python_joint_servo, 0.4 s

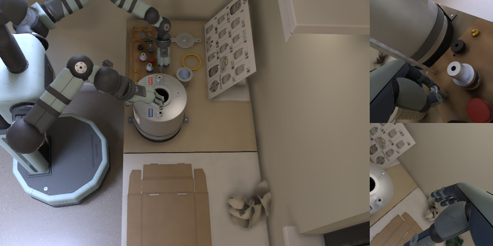R joints 170 30 52 90 76 -36 -38, 454 -216 1227, 0 0 -100, 100 0 0, 81, tips 13 -10 103, 18 89 104, 3 90 105, -11 90 102. L joints 106 29 46 70 22 -48 -114, 562 149 825, -1 -1 -100, 0 100 -1, 0, tips 13 -31 104, 13 -48 105, 5 -37 55, -8 -34 50. Torso joints 655. Base. Camera 412 -730 2264, 14 38 -91, 99 -14 9
right.servo_j([2.962, 0.519, 0.904, 1.576, 1.329, -0.627, -0.656])
right.gripper.move(0.081)
right.move_thumb(0.013, -0.010, 0.103)
right.move_index(0.018, 0.089, 0.104)
right.move_middle(0.003, 0.090, 0.105)
right.move_ring(-0.011, 0.090, 0.102)
left.servo_j([1.854, 0.502, 0.806, 1.228, 0.390, -0.835, -1.987])
left.gripper.move(0.000)
left.move_thumb(0.013, -0.031, 0.104)
left.move_index(0.013, -0.048, 0.105)
left.move_middle(0.005, -0.037, 0.055)
left.move_ring(-0.008, -0.034, 0.050)
torso.move(0.655)
base.move(0.000, 0.000, 0.000)

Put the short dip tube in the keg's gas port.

right.servo_j([2.962, 0.520, 0.904, 1.577, 1.329, -0.626, -0.655])
left.servo_j([1.999, 0.514, 0.799, 1.272, 0.438, -0.907, -1.936])
left.move_thumb(0.014, -0.037, 0.101)
left.move_index(0.014, -0.041, 0.103)
left.move_middle(0.005, -0.037, 0.053)
left.move_ring(-0.008, -0.035, 0.048)
